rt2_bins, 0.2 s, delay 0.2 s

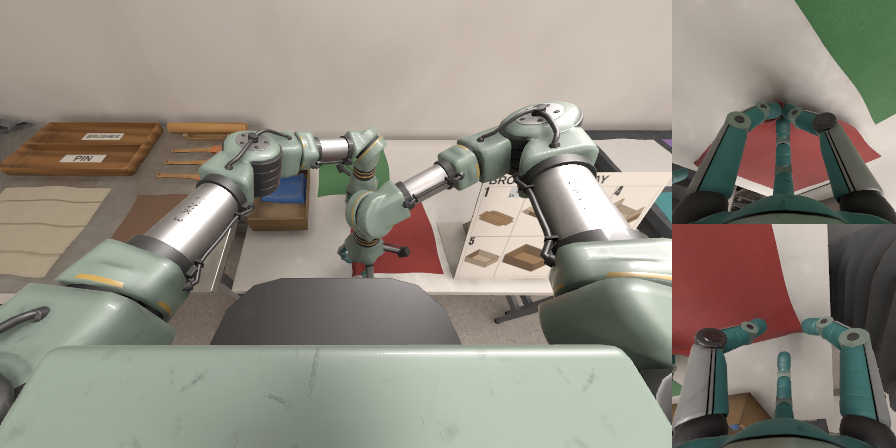R 342 -70 846, 2 -1 -100, -70 71 -2, 47, tips 0 -31 147, 27 16 146, -27 16 146. L 545 -80 828, -1 -1 -100, 97 -26 -1, 3, tips 0 6 148, 9 -7 147, -10 -7 145. Base. Head 0 57. Camera 97 -1 1421, 54 0 -84, 0 -100 0

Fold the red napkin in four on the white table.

0 127 128 125 128 128 128 171 128 128 128 128 128 128 128 128 128 128 128 128 128 128 128 253 128 128 128 128 128 128 128 128 128 128 128 128 128 128
